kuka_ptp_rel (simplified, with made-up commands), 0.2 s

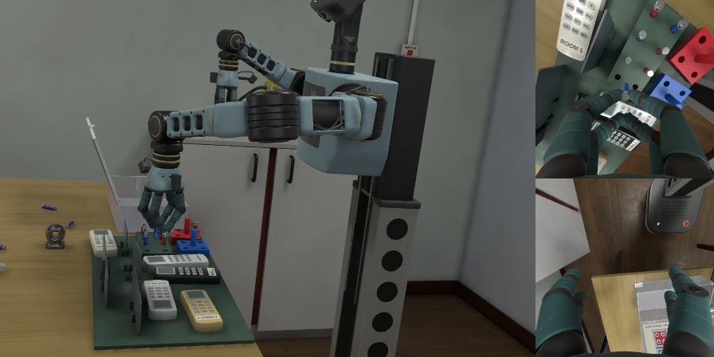R joints 111 109 -82 131 -77 115 114, 272 -420 272, 0 0 -100, 0 100 0, 112, tips 19 -66 131, 19 66 131, -19 66 131, -19 -66 131. L joints 93 40 -104 101 -91 77 -85, 470 146 91, 0 -1 -100, -83 -56 0, 5, tips 19 11 130, 19 -10 131, -19 -6 130, -19 5 130. Torso joints 639. Base. Camera 538 1479 525, -21 -95 -23, -98 19 10

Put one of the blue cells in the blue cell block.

L: PTP_REL {A1 0.29, A2 2.40, A3 -0.27, A4 5.68, A5 -1.22, A6 0.10, A7 -9.51}
L: GRIP(0.3)
